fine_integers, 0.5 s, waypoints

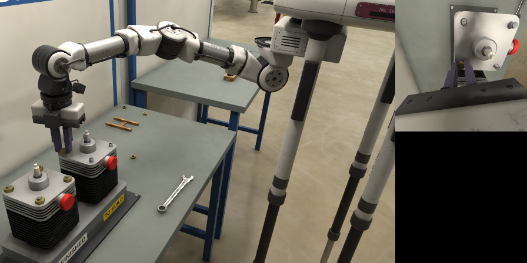R 648 536 225, 0 0 -100, -96 -28 0, 16. Base. Camera 100 1104 695, 28 -83 -48, -93 -36 8
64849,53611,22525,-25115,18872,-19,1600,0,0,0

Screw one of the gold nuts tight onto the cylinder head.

64812,53631,22458,-25208,18840,-1,3100,-84,-27,-6
